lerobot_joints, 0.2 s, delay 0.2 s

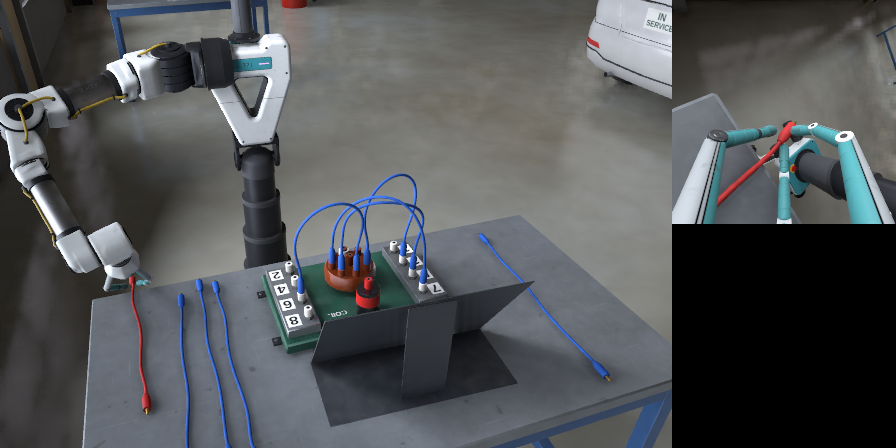R joints 83 67 -124 93 -83 83 78, 251 -400 1, -59 -5 -81, -48 82 30, 25, tips 0 -19 199, 16 9 200, -16 10 200. Torso joints 437. Base. Camera 1531 -144 935, -82 21 -54, 25 97 -1
{"j1.pos": 82.6, "j2.pos": 66.6, "j3.pos": -124.3, "j4.pos": 92.8, "j5.pos": -82.6, "j6.pos": 82.5, "j7.pos": 78.5, "grip.pos": 14, "thumb_x.pos": 0.0, "thumb_y.pos": -19.0, "thumb_z.pos": 199.3, "index_x.pos": 15.8, "index_y.pos": 9.4, "index_z.pos": 199.5, "middle_x.pos": -16.5, "middle_y.pos": 10.1, "middle_z.pos": 199.6, "t1.pos": 436.8, "forward.pos": 0.0, "left.pos": 0.0, "turn_left.pos": 0.0}

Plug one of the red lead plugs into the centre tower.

{"j1.pos": 82.6, "j2.pos": 66.7, "j3.pos": -124.3, "j4.pos": 93.1, "j5.pos": -82.7, "j6.pos": 82.4, "j7.pos": 78.6, "grip.pos": 19, "thumb_x.pos": 0.0, "thumb_y.pos": -23.1, "thumb_z.pos": 199.5, "index_x.pos": 20.2, "index_y.pos": 11.9, "index_z.pos": 199.7, "middle_x.pos": -19.8, "middle_y.pos": 12.0, "middle_z.pos": 199.6, "t1.pos": 436.8, "forward.pos": 0.0, "left.pos": -0.2, "turn_left.pos": 0.0}
